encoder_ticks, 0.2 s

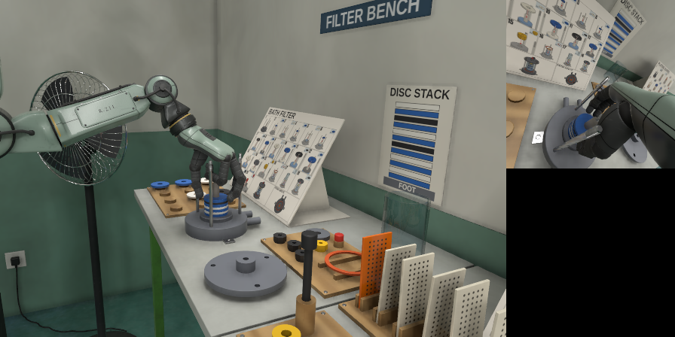R joints -37 -8 116 -22 -78 36, 455 213 85, -1 0 -100, 100 0 -1, 58, tips 19 17 149, 31 94 150, 8 95 150, -13 50 71. Torso joints 769. Base. Camera 657 -651 353, -13 97 -23, 99 13 1
1623,1959,3364,1801,1160,2460,58,19,17,149,31,94,150,8,95,150,-13,50,71,769,0,0,2048

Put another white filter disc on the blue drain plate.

1623,1976,3426,1805,1087,2430,62,19,16,149,31,97,150,8,97,150,-13,50,77,769,0,0,2048
